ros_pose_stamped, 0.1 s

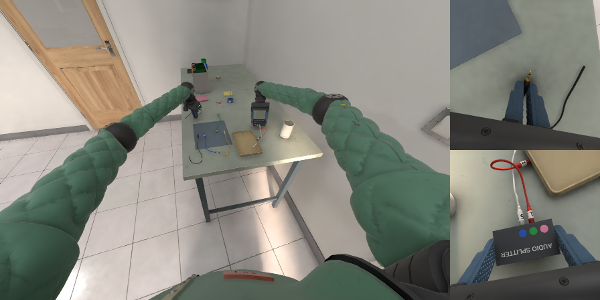R 935 -349 35, -57 9 -82, 16 99 0, 80. L 1080 69 21, 15 -10 -98, 57 82 0, 7. Camera 150 -13 620, 69 -9 -72, -14 -99 0
right_pose: {position: {x: 0.9353, y: -0.3490, z: 0.0353}, orientation: {x: -0.078, y: -0.950, z: -0.025, w: 0.302}}
right_gripper: {position: 0.0796}
left_pose: {position: {x: 1.0804, y: 0.0690, z: 0.0213}, orientation: {x: 0.299, y: 0.950, z: -0.027, w: 0.088}}
left_gripper: {position: 0.0066}

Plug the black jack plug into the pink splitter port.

right_pose: {position: {x: 0.9354, y: -0.3492, z: 0.0357}, orientation: {x: -0.078, y: -0.950, z: -0.025, w: 0.302}}
right_gripper: {position: 0.0695}
left_pose: {position: {x: 1.0772, y: 0.0650, z: 0.0598}, orientation: {x: 0.317, y: 0.944, z: -0.028, w: 0.087}}
left_gripper: {position: 0.0000}
